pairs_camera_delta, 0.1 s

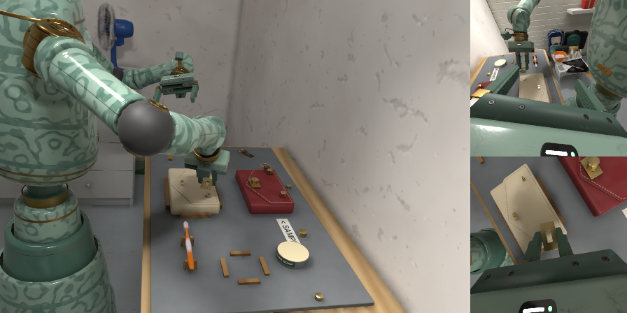R -77 65 1080, -5 59 81, 98 17 -7, 29. L -193 -178 1217, -4 68 -73, -99 9 13, 110. Base. Camera 1396, 12 -90 -41

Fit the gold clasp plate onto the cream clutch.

R: position x=-33 y=-15 z=+31 rotation rx=+1.6 ry=-8.0 rz=-3.8 grip=-29 | L: position x=+0 y=+0 z=+0 | base forward=+0 left=+0 turn_left=+0.0
